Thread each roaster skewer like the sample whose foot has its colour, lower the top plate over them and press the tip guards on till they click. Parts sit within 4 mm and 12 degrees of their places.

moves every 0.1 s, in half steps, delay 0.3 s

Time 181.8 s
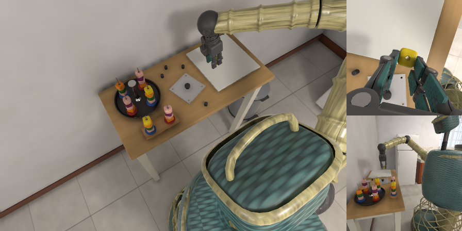C564 R530691414519598511550500414029e635609375

R396480475e405484509
R396482475e405488506
R398482477e404490505
R398482477e404490502
R396484475e404494499
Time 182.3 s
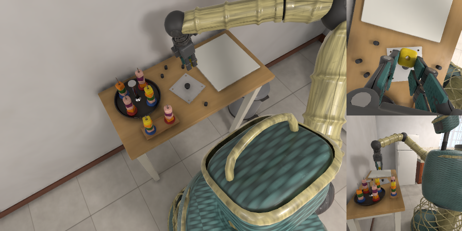C564 R501685408519598511551500414029e609603379

R396484475e404498496
R395486477e402500492
R395486477e402502489
R396488475e402506486
R396488475e402508484
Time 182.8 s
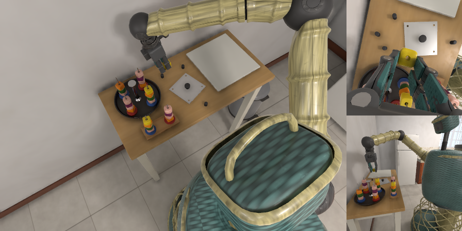C564 R473680401519598511551500414029e582601380

R396488475e401512479
R396490475e402514475
R401492477e406518474
R406494479e412520474
R420498482e423520476
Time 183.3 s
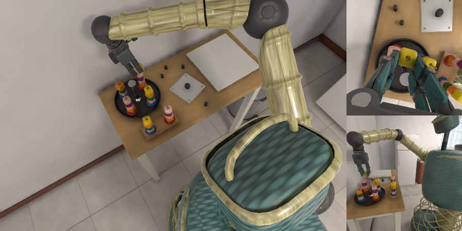C564 R444677395519598511551499414029e554603375

R437502484e437518479
R457504490e457512484
R473506493e473510491
R487504499e489506497
R496502499
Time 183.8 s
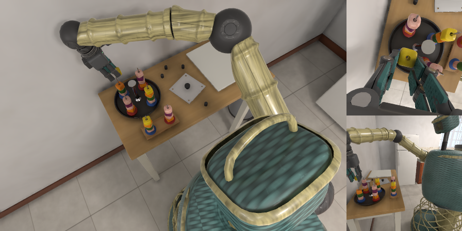C564 R422677390519598511551499414029e531608369

hold
hold
hold
hold
R501500501
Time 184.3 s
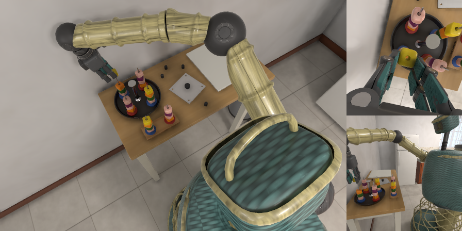C564 R419677389519598511551500414029e527610367

hold
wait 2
R500508497
R500518494
R500524497
R501528499
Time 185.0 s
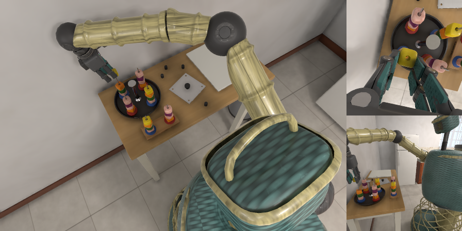C564 R419678389518598511551500414029e528610368

R500544500e497518511
R500558500e493526516
R500554500e495522511
R500536500500500500510e496514507
R501516499e497508506
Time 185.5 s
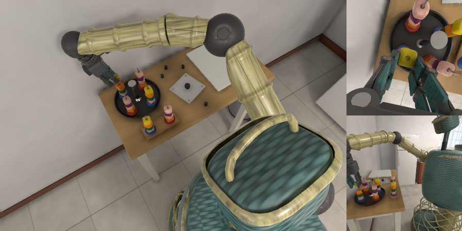C564 R419687389519598511551500414029e527612369

hold
R500500500
hold
hold
R500480500
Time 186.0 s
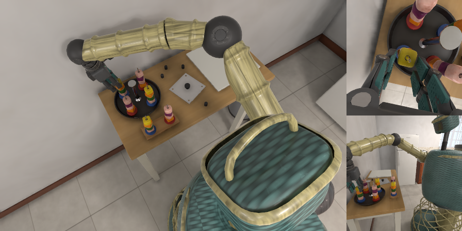C564 R419694389519598511551500414040e527616371

R503458500
R508434500
R520424502500496500500e527468495
R550446509499482501500e560470516
R575478511496468504500e593476533
R588498515496464504500e606486540
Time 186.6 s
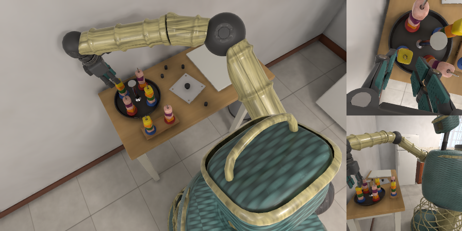C564 R420683389518598511551500414040e528612369

R587504514496464504500e604494539
R584510511494462503500e603502537
R585512512494462503500e601508536
R587516514493464502500e600514535
R585518512493464502500e597520532
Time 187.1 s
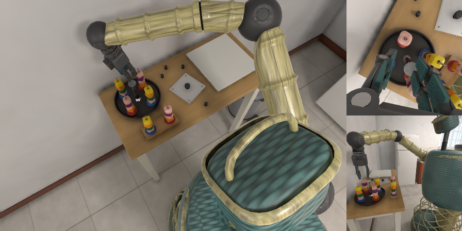C564 R441679392511599513574501433040e551606377

R582520512493462502500e597526529
R582522512494462500500e595530525
R582526512494464500500e592532522
R579528513493464502500e591534518
R578532511493464502500e588538515
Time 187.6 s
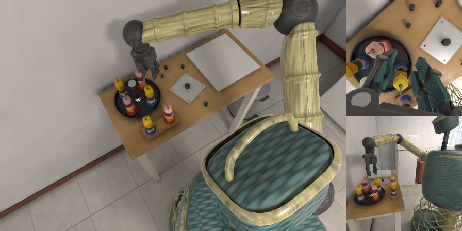C564 R465684396504599511593500464040e579610386

R578536511494464500500e584542514
R577540510493464499500e578544511
R574546510493464499500e572546508
R565552510494464497500e562544507
R554554507494466497500e550546509
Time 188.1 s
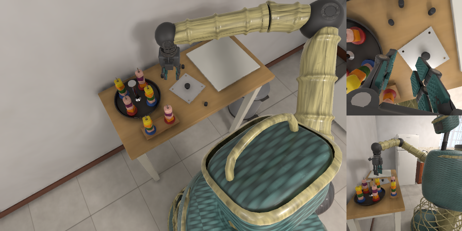C564 R487693399500600506600501498040e605621390

R537552505496472499500
R524548504496478499500
R511538500497484497500
R503526500499492499500
R500512500
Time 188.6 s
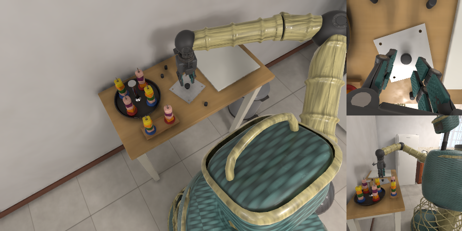C564 R502708401500600500595500531040e622634393

hold
hold
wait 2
R499518499e497514506
R496536499e495522509
R496540499e495522509
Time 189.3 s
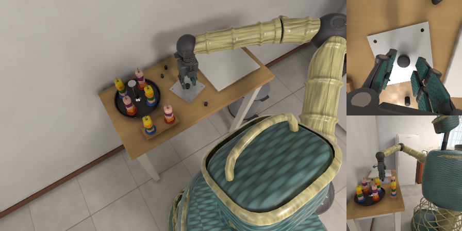C564 R503712401500600500594500534040e622636393

R499528499
R500514497
hold
R499500501
R500500500500498500460
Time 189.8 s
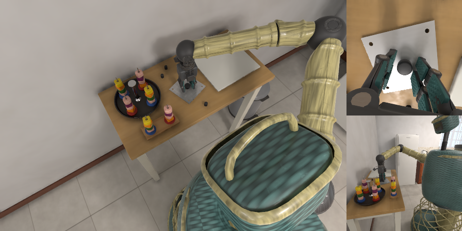C564 R502719401500600500594500534040e621640395

R500500500
hold
hold
hold
hold
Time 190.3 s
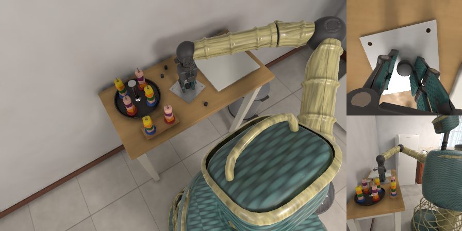C564 R502720401500600500594500535026e621640395

hold
hold
R499498499
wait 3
R499482499
R499462499
R496436499500504500500e501472490
R491418497500506500500e498464487
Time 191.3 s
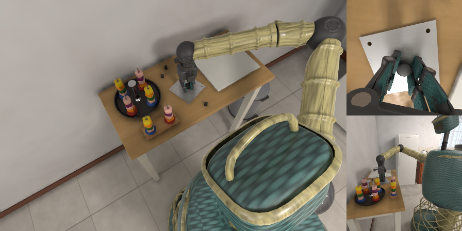C564 R502720401500600500594500535024e620640395

R474412492500512500500e480456489
R454414487500518500500e459452491
R440420487501520499500e443452493
R432428484501520499500e436452491
R429436482500520500500e431456492
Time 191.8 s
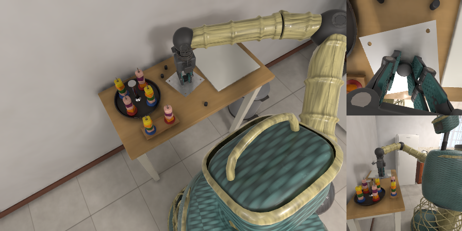C564 R498700400500600500596500528024e619632392

R423440479501520501500e428462492
R422448480501520501500
R428458483500518500500
R437470484500514500500
R449482487501510501500e450490494
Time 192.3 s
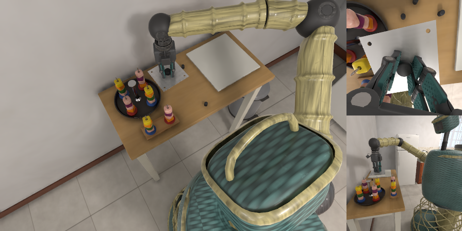C564 R479682395500600500600500509024e601620390

R464494491501508501500
R480504495
R491504497
hold
R500498500
